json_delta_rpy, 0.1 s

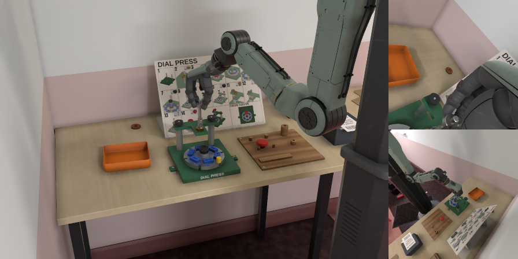R 568 81 995, 2 0 -100, 97 26 2, 14, tips 19 39 148, 31 72 150, 8 72 150, -14 52 68. Base. Camera -532 768 1588, 76 -45 -47, -52 -85 -1

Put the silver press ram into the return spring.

{"arm": {"position": {"x": 0.1, "y": -0.6, "z": -7.7}, "grip": 0.00}}
